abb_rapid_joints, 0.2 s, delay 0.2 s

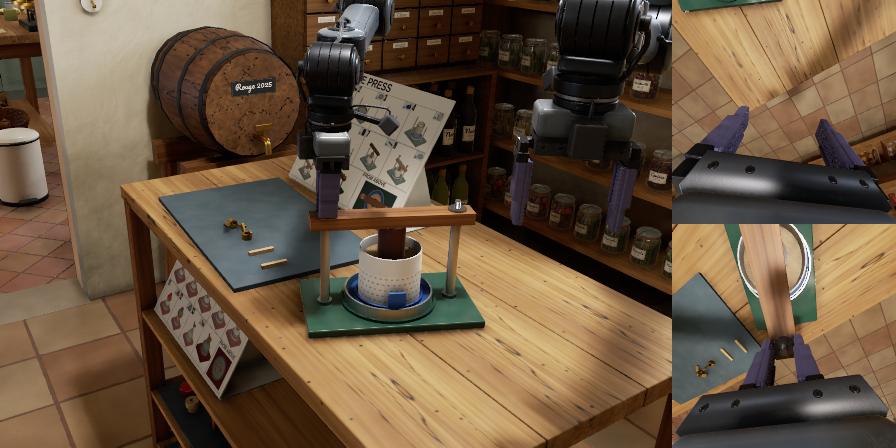R joints -2 3 -32 92 -1 -88 73, 360 -61 1008, 1 -3 -100, 64 77 -1, 29. L joints -7 -1 11 111 3 -104 20, 379 319 1111, 0 0 -100, -57 82 0, 94. Torso joints 757. Base. Camera 1065 595 1399, -68 -61 -40, -67 74 1
T_ROB_R: MoveAbsJ [-2.1,3.2,-32.2,91.6,-1.3,-88.5,73.4], vmax, fine, tool0;
T_ROB_R: g_MoveTo 28.6;
T_ROB_L: MoveAbsJ [-7.1,-0.8,11.1,111.5,3.2,-104.4,20.4], vmax, fine, tool0;
T_ROB_L: g_MoveTo 94.0;
Set_torso [757.3];
Set_base [0.0,0.0,0.0];

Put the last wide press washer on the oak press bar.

T_ROB_R: MoveAbsJ [-2.0,3.1,-32.2,90.7,-1.3,-87.6,73.4], vmax, fine, tool0;
T_ROB_R: g_MoveTo 45.6;
Set_base [-0.2,-0.2,0.0];
